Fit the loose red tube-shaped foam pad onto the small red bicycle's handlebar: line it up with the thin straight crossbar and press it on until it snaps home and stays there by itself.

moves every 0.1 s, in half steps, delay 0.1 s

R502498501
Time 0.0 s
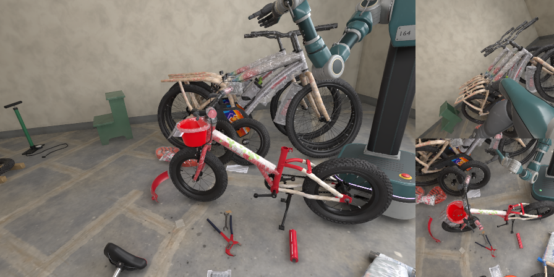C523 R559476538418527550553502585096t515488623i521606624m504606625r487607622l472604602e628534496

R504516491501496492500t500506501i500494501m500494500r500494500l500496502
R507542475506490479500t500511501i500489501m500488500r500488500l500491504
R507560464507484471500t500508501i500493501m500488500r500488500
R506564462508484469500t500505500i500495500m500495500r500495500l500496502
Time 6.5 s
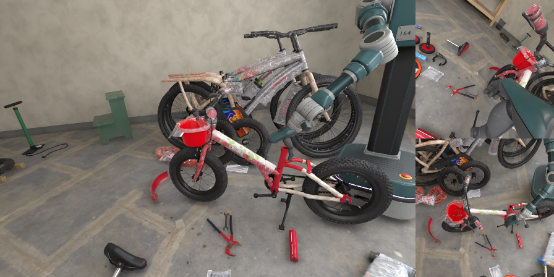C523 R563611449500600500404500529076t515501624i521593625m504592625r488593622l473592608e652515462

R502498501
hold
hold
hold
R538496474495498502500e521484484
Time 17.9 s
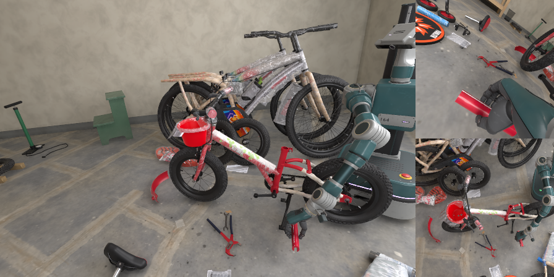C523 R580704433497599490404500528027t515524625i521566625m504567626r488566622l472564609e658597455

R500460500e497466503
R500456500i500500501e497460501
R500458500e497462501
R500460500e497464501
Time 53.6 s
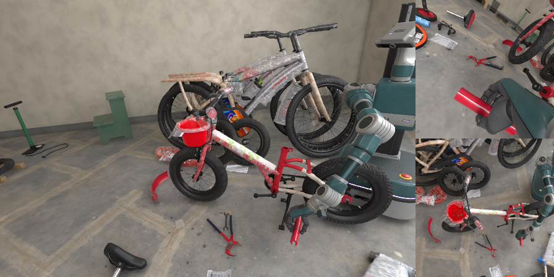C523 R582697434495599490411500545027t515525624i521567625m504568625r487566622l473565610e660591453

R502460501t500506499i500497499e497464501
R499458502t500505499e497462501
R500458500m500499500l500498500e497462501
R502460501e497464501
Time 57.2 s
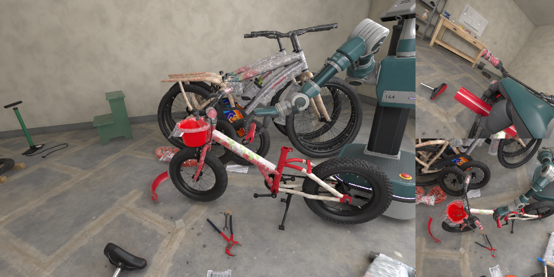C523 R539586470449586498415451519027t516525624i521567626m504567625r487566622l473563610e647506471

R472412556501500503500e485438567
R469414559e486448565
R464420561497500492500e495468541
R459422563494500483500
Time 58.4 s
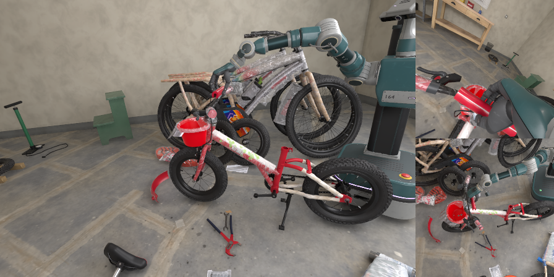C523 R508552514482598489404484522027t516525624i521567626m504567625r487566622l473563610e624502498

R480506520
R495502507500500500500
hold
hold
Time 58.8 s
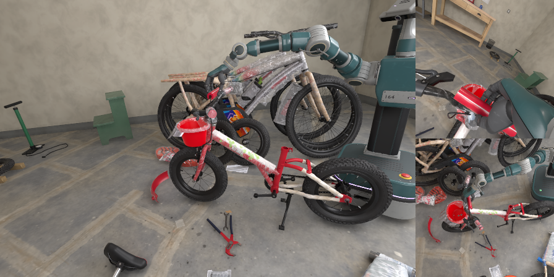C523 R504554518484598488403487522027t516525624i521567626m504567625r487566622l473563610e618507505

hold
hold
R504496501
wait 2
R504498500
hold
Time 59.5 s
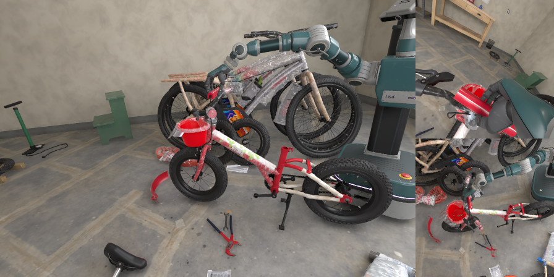C523 R504554518484598488403487522027t516525624i521567626m504567625r487566622l473563610e618506505

hold
R494514500503500499500
R487528499505502498500
R489536502
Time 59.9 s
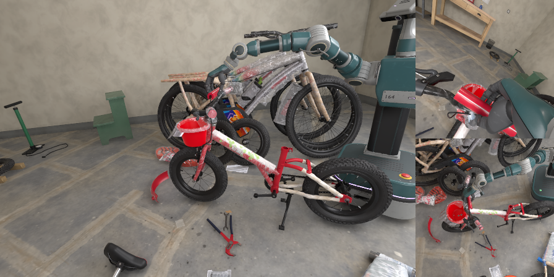C523 R504555518484598488403487522027t516525624i521567626m504567625r487566622l473563610e617507505

R496528500
R499524502
R499520502
R499512502
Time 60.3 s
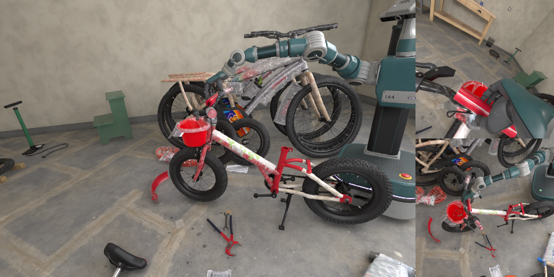C523 R502562518485598490403488523028t516524625i521568626m504567625r487566622l473563610e615512505

R502504501
hold
Rt499506499
Rt499507499
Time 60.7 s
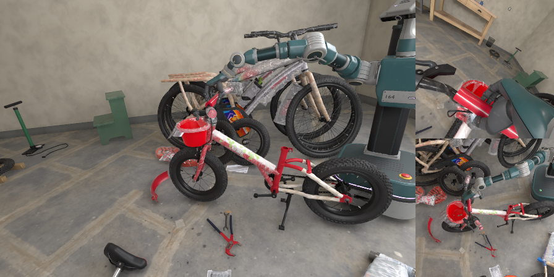C523 R502564518485598490403488523030t516522625i521568626m504567625r487566622l473563610e614513505

R501494503t499508499i500497499
R499490502t499509499
R499490502
R499490502i500497500
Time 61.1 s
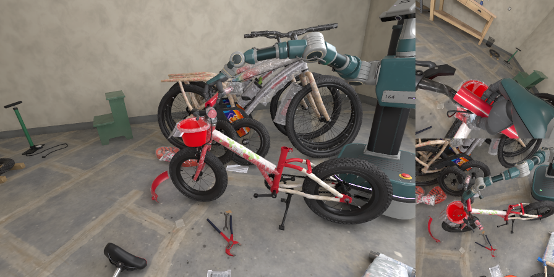C523 R501563518485598490403488523030t515522625i521568626m504567625r487566622l473563610e614513505

R499492502t500507499i500498500
hold
hold
Rt499506499
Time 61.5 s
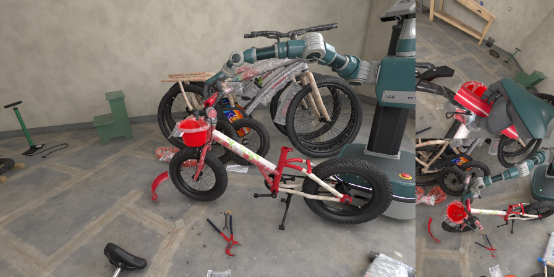C523 R501562518485598490403488523030t515522625i521568626m504567625r487566622l472563610e614513505

hold
hold
R500496500498494495500
R500496500497488490500
R499500502498492489500
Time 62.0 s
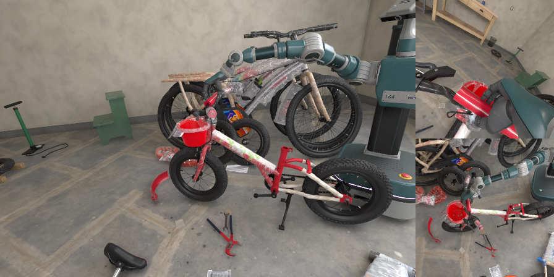C523 R501562518488599489403491520030t515522625i521568626m504567625r487566622l472563610e613514507

R500502500499498491500
R500506500498500495500
R502508501497500497500
R501508503497500497500
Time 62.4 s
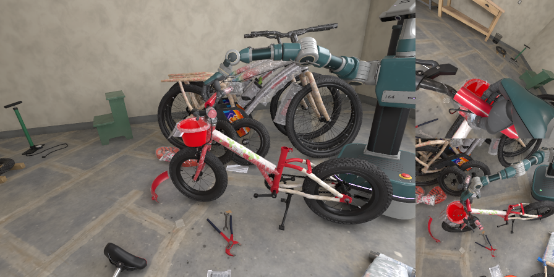C523 R500564518495599487402497518030t515522625i521568626m504567625r487566622l472563610e610518512

R500508500
hold
R502500501
R504498501
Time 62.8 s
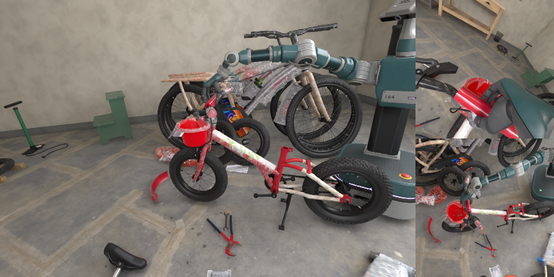C523 R500565518496599486402498518031t515522625i521568626m504567625r487566622l473563610e609519513

hold
hold
R504504501
R504508501497500501500
R503508499
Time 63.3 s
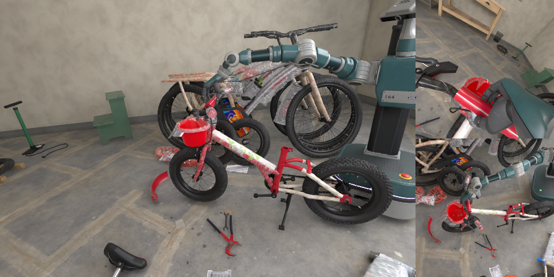C523 R500566518496599486402498518031t515522625i521568626m504567625r487566622l473563610e609519512

R503504499497500501500e496502509
R504502501
hold
hold
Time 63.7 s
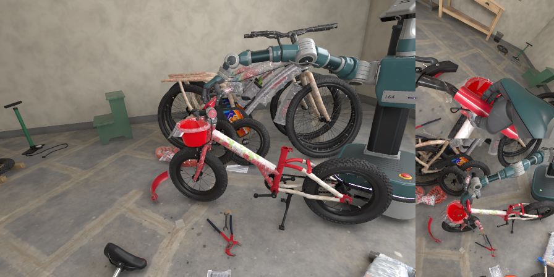C523 R500567519495599485402498518030t515522625i521569626m504567625r487566622l473563610e609518513

hold
Rt500503500i500498500m500499500
Rt501500500i500499500m500500501
Rt500499500i500501500m500501500r500501500l500501500
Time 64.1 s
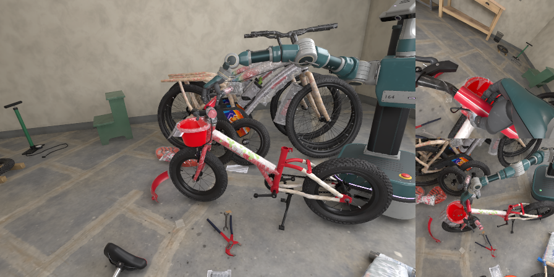C523 R500567518495599485402498518031t515522625i521569626m504567626r487566622l473563610e609518513

Rt500498500i500502500m500502500r500502500l500502500
R503498499t500498500i500503500m500503500r500503500l500503500
Rt500497500i500503500m500503500r500504500l500504500
Rt500496499i500506499m500506499r500508500l500510500
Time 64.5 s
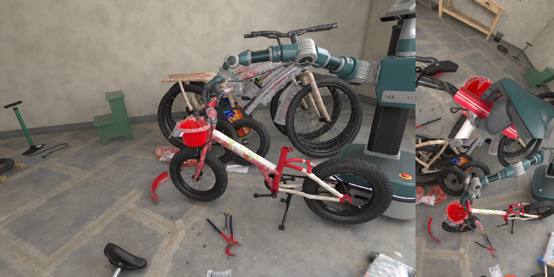C523 R500567518495599484402498518036t516520625i521572626m504570626r487568622l473566610e609518513

Rt499498499i500504499l500511500
Rl500509499
Rt500501500l500504499
R505496498503502503500t500501500i500499500
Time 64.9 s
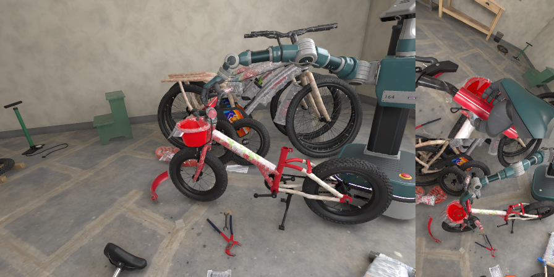C523 R500567518495599485402498518043t515517624i521576625m504575625r487575622l473578609e609518513

R507494494508504512500
R506492490514508518500
R508492490516508519500
R508494490514508518500
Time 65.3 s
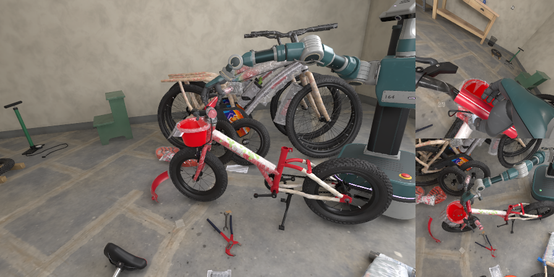C523 R500566517486599492403487522042t515518624i521575625m504575625r487576622l473578609e612516506

R508492490514510520500
R508492490516510521500
R508494490516508519500
R505496491511506515500
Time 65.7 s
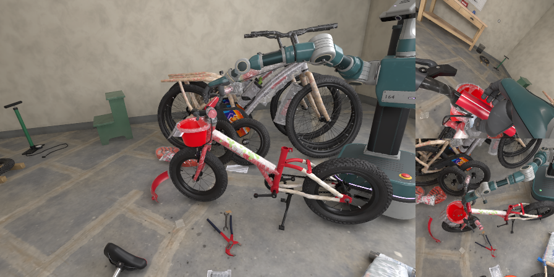C523 R501565515471596505408471526042t515518624i521575625m504575625r487576622l473578609e618515494

hold
hold
hold
hold
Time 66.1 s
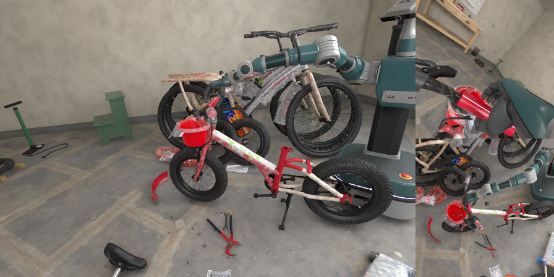C523 R501565515466594508410465526042t515518624i521575625m504575625r487576622l473578609e620517489

Rt500503500i500497500m500498500r500497500l500496500
Rt500508500i500491500m500492500r500491500l500491500
Rt500502500i500497500m500498500r500494500l500494500
Rt501513497i499494498m500497499r500495500l500495500
Rt500501500i500497500m500498500l500498500
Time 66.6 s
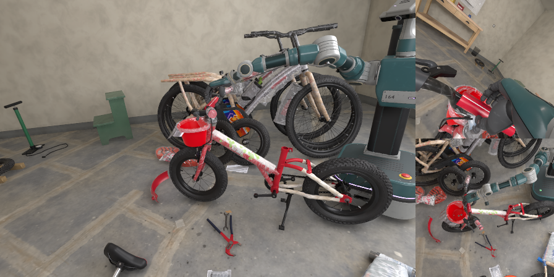C523 R501565515467594508410466526031t515523624i521569626m504570625r487569622l473571609e620517489

Rt500502501i500497501m500496501r500496500l500496500
Rt499495501i500503501m500496501
Ri500503500m500495500r500499500
Rt501519495i500489497m500496498r501497499l500496500
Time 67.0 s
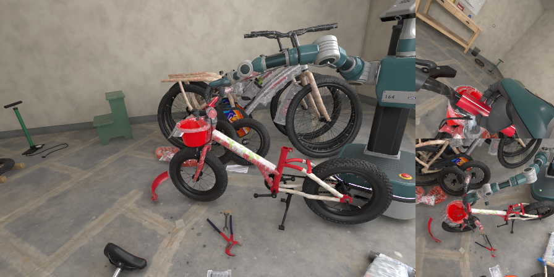C523 R501564515466594508410465526027t515526624i521568626m504568626r487566622l473567609e620517489

Rt504537486i499478493m501492496r501494498
Rt506545476i499474489m501488494r501493498
Rt505540479i499476490r500493498
Rt504538481i499476491m500487495l500499500
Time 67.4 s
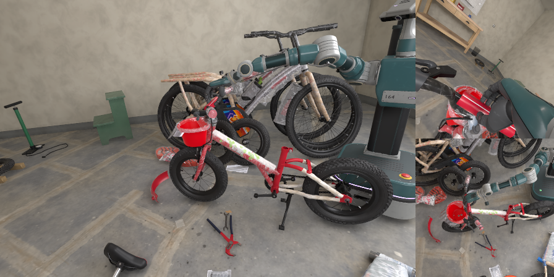C523 R501564515467594508410466526019t516531623i522565625m504566625r488565622l473563609e620517489

R502504501t503533484i498478492m500488495
R502508501t503528488i498481494m500490496r501494498
R502514501t502522492i498485496m500493498r501495499
R502518501t501517495i499487497m501495499r500496499
R502522501t501513496i499489497m501496499r500498499e494508504
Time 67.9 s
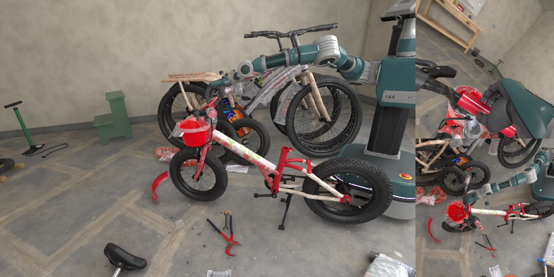C523 R501564515466594508410465526020t515531623i521566625m504566625r488565622l473563609e620517489

R501526503t500509498i500491498m500497499
R501530503t500508498m500495498r500497499
R501534503t501514496i500489497r500498500
R503534503t502520493i499486496m500494498r500498500
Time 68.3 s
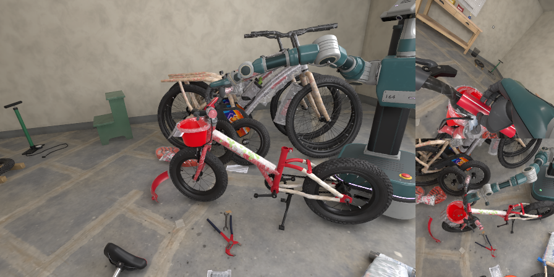C523 R501565515465593508410464526022t515530624i521566626m504567625r487565621l473563609e620517490

R501538503t503525491i499484495m500493498r501497499
R501538503t503528489i499481494m501491497r501496499
Rt504530488i500479493m501490497
hold
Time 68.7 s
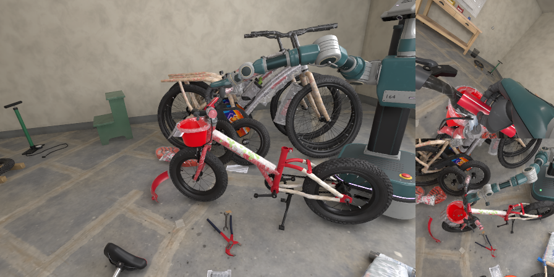C523 R501566514464593509411463526021t515531623i521567626m504568625r488566621l473563609e620517490

Rt503528488i499480493r500496499
R498504499500500500500t503526490i499481494m500491497
hold
hold
hold
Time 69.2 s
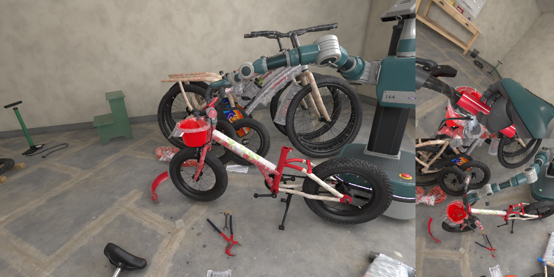C523 R501565515464593509411463525020t515531623i522566626m504567625r488566621l473563609e620517489

R502506501
R502498501500500500500
hold
R503498499
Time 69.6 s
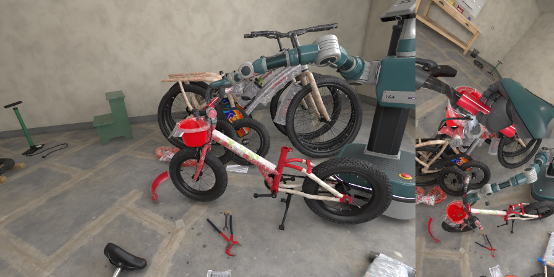C523 R501565515464593509411463525020t515531623i522566626m504567625r488566621l473563609e621517489

hold
R502498501
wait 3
Rt502523491i499485495m500493498r500497499
Rt501510497i499494498m500497499r500499500
Rt500499500i500501500m500501500r500501500
Rt500499500l500501500
Rt500499500i500501500m500502500r500502500l500503500
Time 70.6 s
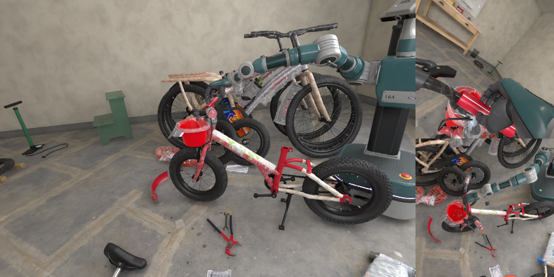C523 R501565515464593509411463526024t515529624i522567626m504568625r487567622l473563609e621516489

Rt500499500i500502500m500502500r500503500l500503500
Rt500496500i500504500m500504500r500505500l500505500
Rt500488500i500510499m500509500r500509500l500513500
Rt500483500i500513499m500513500r500513500l500515500
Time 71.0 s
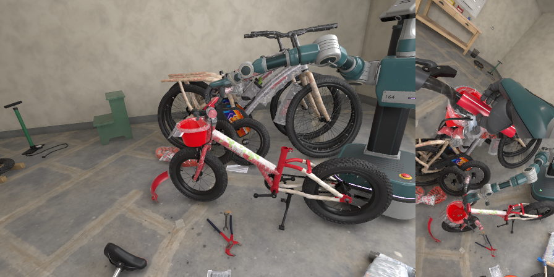C523 R501565515464593509411463526035t515523624i522573626m504573625r487573622l473571609e621516489

Rt500488501i500509500m500509500r500509500l500511500
Rm500504500r500505500l500506500
Rl499504500
Ri499500500
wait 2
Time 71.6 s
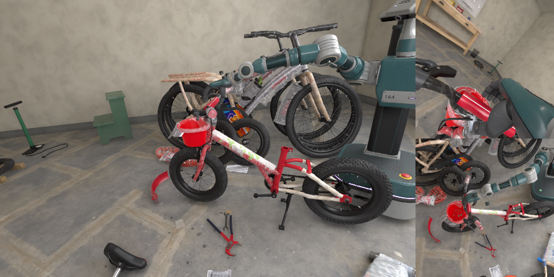C523 R501565515464593509411463526056t515511625i521582625m504582625r487582622l472584609e621516489

R504514501499500497500
R504532501498502495500
R502524501500502496500
R500498500
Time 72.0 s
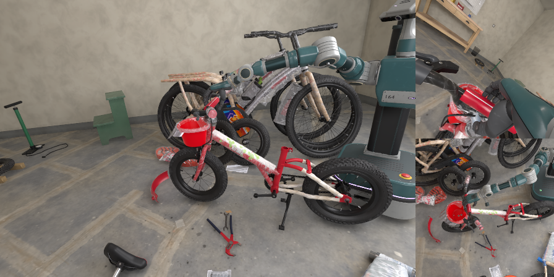C523 R501569515467594508410465527056t515511625i521582625m504582625r487582622l472584609e620518489

R504474500
R507460498
R510454497
R514452497
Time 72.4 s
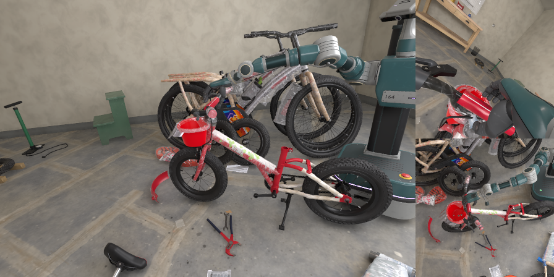C523 R502563515467594509410466527056t515511625i521582625m504582625r487582622l472584609e621516489

R531444492502500507500e532460489
R550434487504500517500e555444474
R567432481507500522500
R576440480507500522500
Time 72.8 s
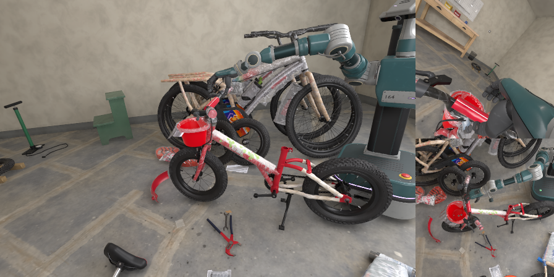C523 R509551513459591511413458526056t515511625i521582625m504582625r487582622l472584609e628508486

R557462485505500515500
R525486497
hold
hold
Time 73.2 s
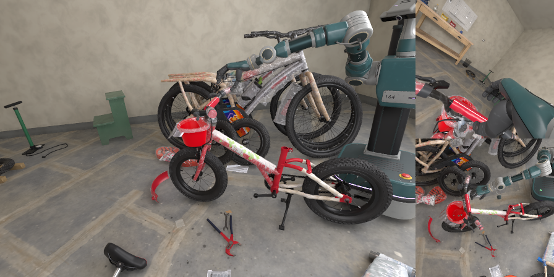C523 R518545510451586513417449524056t515511625i521582625m504582625r487582622l472584609e641499481

hold
hold
hold
hold
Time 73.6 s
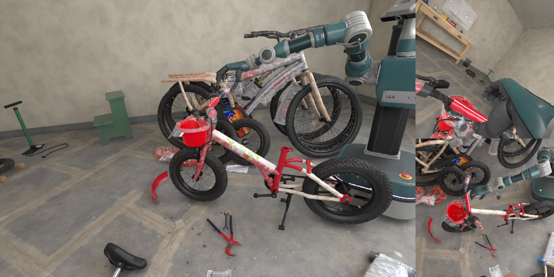C523 R518545510451586513417450524056t515511625i521582625m504582625r487582622l472584609e641499481

hold
hold
hold
hold
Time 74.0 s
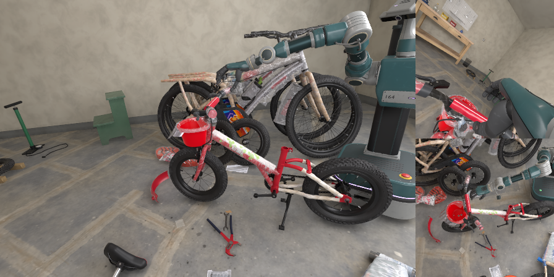C523 R518545510452586513417450524056t515511625i521582625m504582625r487582622l472584609e641499481

done
